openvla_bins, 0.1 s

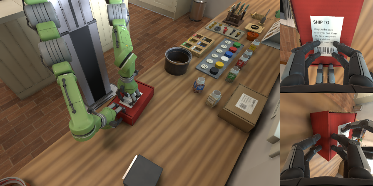R -103 101 772, 36 -6 93, 35 -91 -20, 27, tips 18 -22 147, 18 21 147, -18 20 146, -18 -22 147. L -58 31 805, -1 63 77, 86 40 -32, 32, tips 18 24 147, 18 -24 147, -18 -24 147, -18 24 147. Base. Camera 727, 0 -64 -77

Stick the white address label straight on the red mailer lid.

122 128 112 121 124 131 110 128 124 128 128 132 128 128 135 128 128 124 128 134 115 127 129 124 124 124 128 134 128 128 125 128 128 125 128 128 133 127 128 128 128
